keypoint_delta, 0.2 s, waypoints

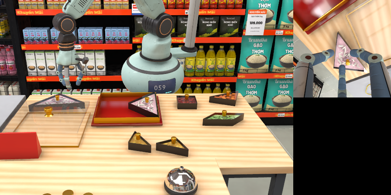R -316 485 1242, 1 100 0, -85 1 -53, 45, tips 0 -30 146, 26 15 146, -26 15 146. Base. Camera 1414, 0 40 92, 100 0 0

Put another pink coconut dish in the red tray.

R453509505498501488496499510t500500500i501501500m500500500
